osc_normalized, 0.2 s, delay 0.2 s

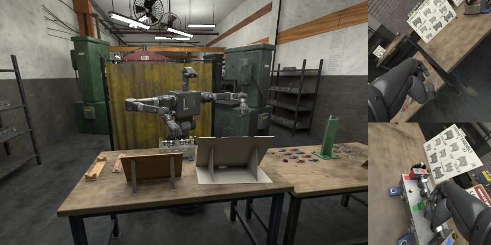R 383 -341 140, 0 0 -100, 94 34 0, 3, tips 18 33 107, 19 58 108, 7 45 69, -10 42 61, -22 40 55. L 412 359 204, 5 -5 -100, -77 63 -7, 12, tips 17 -28 107, 18 -66 108, 6 -43 74, -10 -40 66, -22 -39 60. Base. Camera 1452 -964 590, -81 53 -26, 55 84 -1

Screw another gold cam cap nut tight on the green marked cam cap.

[-0.001, 0.002, -0.003, 0.000, 0.000, 0.000, 0.87, -0.041, 0.005, 0.003, 0.045, -0.006, 0.000, 0.000, 0.000, 0.000, 0.000, 0.000, 0.000, 0.000, 0.000, 0.000, 0.000, 0.000, 0.000, 0.000, 0.000, 0.000, 0.74, 0.000, 0.000, 0.000, 0.000, 0.000, 0.000, 0.000, 0.000, 0.000, 0.000, 0.000, 0.000, 0.000, 0.000, 0.000, 0.000, 0.000, 0.000]
